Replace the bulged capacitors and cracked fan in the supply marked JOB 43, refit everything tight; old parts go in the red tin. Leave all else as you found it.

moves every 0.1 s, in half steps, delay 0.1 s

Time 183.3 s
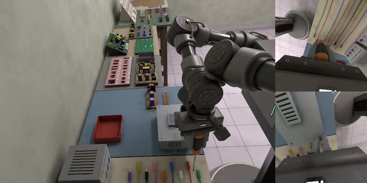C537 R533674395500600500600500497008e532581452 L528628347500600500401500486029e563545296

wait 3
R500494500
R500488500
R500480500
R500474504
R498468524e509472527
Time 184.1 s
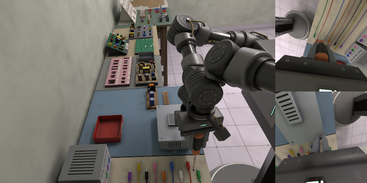C537 R533671395500600500600500497008e533578452 L528628347500600500401500486029e563545296

R495468551e508470553
R489478585e505478585
R485494610e503490606
R482500621
R484500620
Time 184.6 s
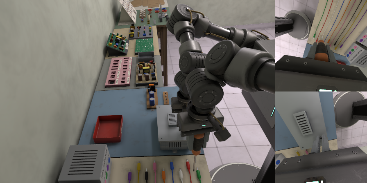C537 R530666414500600500600500497008e535574475 L528628347500600500401500486029e563545296

R484500620
R484500620
R485500622e538500607
R485500619
R484500620
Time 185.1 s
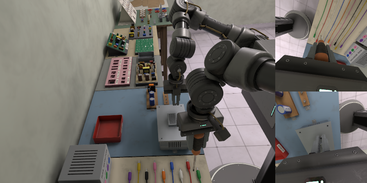C537 R525666446500600500600500497008e543575504 L528628347500600500401500486029e563545296

R483500618
R484500620
R485502615e553512576
R485514603e545514562
R488528588e532524548
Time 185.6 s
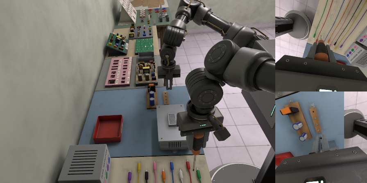C537 R521666476500600500600500497008e556579525 L528627348500600500401500486029e563545296

R492550567e518534536
R494562545
R495558531
R496542521
R499522510
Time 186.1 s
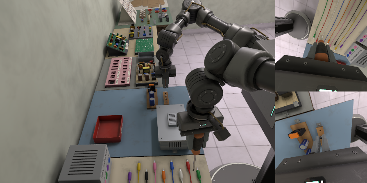C537 R519680491501600500600499497008e558588531 L528628348500600500401500486029e563545296

hold
hold
hold
R500508500
R500518500
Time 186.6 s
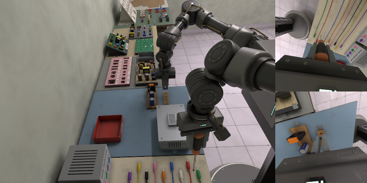C537 R519682491500600500600500497008e558589532 L528628347500600500401500486029e563545296

R502528499
R500530500
R500528500
R499522498
R502514499
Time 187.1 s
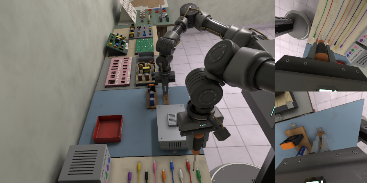C537 R519689491500600500600500497008e556594532 L528628348500600500401500486029e563545296

hold
hold
R500502500500500500512
hold
hold
hold
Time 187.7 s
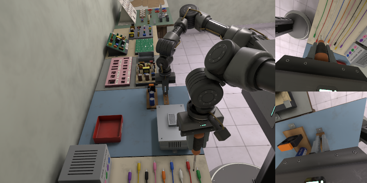C537 R519689491500600500600500497015e556594532 L528628347500600500401500486029e563545296

hold
hold
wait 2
R500496500500500500532
R500490500
R500486500
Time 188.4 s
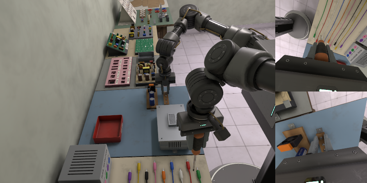C537 R519689491500600500600500497033e556594532 L528628348500600500401500486029e563545296

R502482499
R501474495
R499464491e504472495
R499442487
R501426478
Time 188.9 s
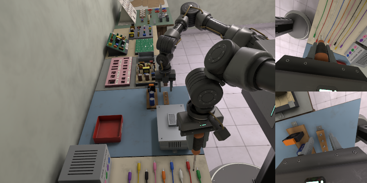C537 R519682490500600500600500497052e557588531 L528627348500600500401500486029e563545296

R502424467
R501436453
R499460429
R499482406500498500500e458474439
R501496389e448478421
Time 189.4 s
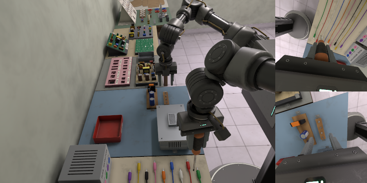C537 R519667477500600500600500497052e553579521 L528627348500600500401500486029e563545296

R500498383
R502500383
R502500383
R501500384
R501500384e462496402
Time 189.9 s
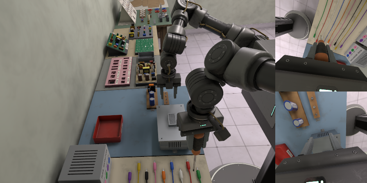C537 R519666447500600501600500498052e540576498 L528628348500600500401500486029e563545296

R501500389e470494404
R500498396e477496407
R501500421e485500430
R500500452
R500500477
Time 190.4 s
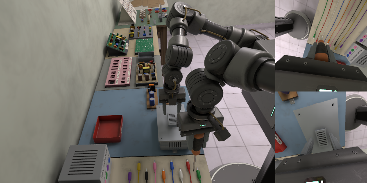C537 R520667421500600501600500498052e534576477 L528628347500600500401500486029e563545296

hold
hold
hold
hold
hold
hold
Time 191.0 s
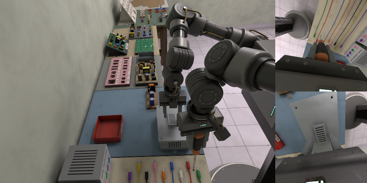C537 R520667420500600500600500498052e534576476 L528628347500600500401500486029e563545296

R501508502
R501516502
R500526500
R498530501500498500500
R498526501
R501520502
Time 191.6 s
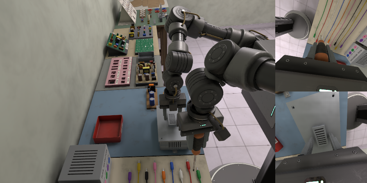C537 R520672420500600500600500498052e532580476 L528628347500600500401500486029e563545296

R500512500
hold
hold
hold
R503498501500500500460
R503498501500500500460
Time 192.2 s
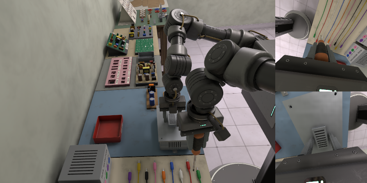C537 R519674420500600500600500498052e532581476 L528628347500600500401500486029e563545296

R500500500500500500460
R500500500500500500490
R500500500500500500490
R500500500500500500490
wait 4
R500494500
R500488500
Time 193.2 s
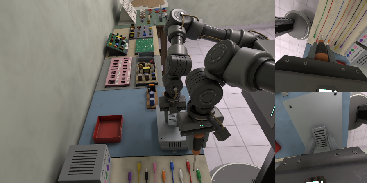C537 R520674420500600500600500498040e532581476 L528628347500600500401500486029e563545296

R500480500
R497476502
R475472501
R450474501
R424484500e500494479
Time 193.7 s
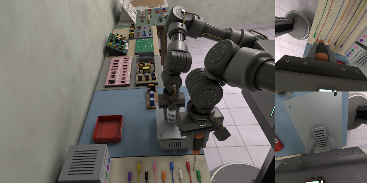C537 R516669420500600500600500499040e533578475 L528627348500600500401500486029e563545296

R407494503e495502468
R400498502e493508460
R401500504e493512451
R403500503
R411506502
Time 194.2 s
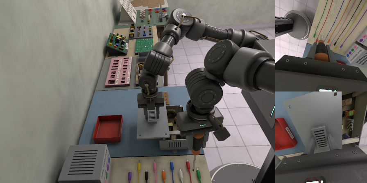C537 R492667421501600500600499498040e531581463 L528628347500600500401500486029e563545296

R443530501
R475556501
R494572501
R499570503
R500556500
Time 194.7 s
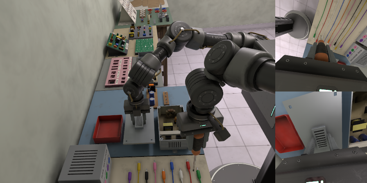C537 R481679421500600500600500498040e528592458 L528628348500600500401500486029e563545296

R500540500
R502526499
R503522501
R501514502
R500508500
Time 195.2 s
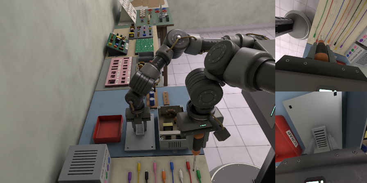C537 R481689421500600500600500498040e527598458 L528628347500600500401500486029e563545296

hold
R502500499
hold
hold
R500502500500500500513
hold
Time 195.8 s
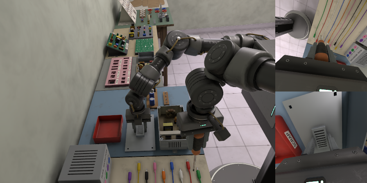C537 R481690421500600500600500498040e527598458 L528628347500600500401500486029e563545296

hold
hold
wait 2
R501492502
R501484502
R500474500
